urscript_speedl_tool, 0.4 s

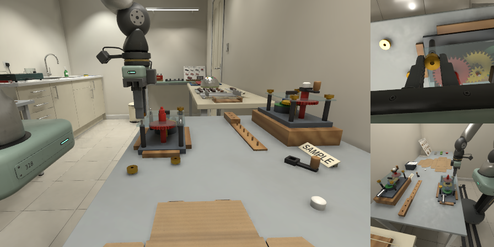R -120 114 506, 0 100 0, 1 0 100, 22. Base. Camera 1029, 0 28 96, 100 1 0

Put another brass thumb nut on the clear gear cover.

speedl(in_tool([-0.002, 0.001, 0.021, 0.00, 0.00, 0.00]), a=5)
rq_move(254)
set_base([0.000, 0.000, 0.000])
